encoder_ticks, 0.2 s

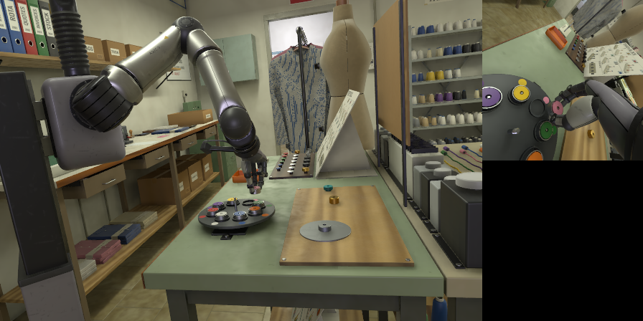R joints 126 -12 -43 130 108 -70 -150, 378 -252 60, 0 0 -100, 82 57 0, 22, tips 13 21 104, 20 56 106, 5 56 105, -8 36 47. Torso joints 805. Base. Camera -76 -975 304, 49 85 -20, 85 -52 -11
3480,1915,1558,3531,3278,1247,337,22,13,21,104,20,56,106,5,56,105,-8,36,47,805,0,0,2048

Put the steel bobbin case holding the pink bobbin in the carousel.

3493,1927,1587,3567,3288,1262,282,8,14,35,101,19,47,104,5,49,103,-8,36,47,805,0,0,2048
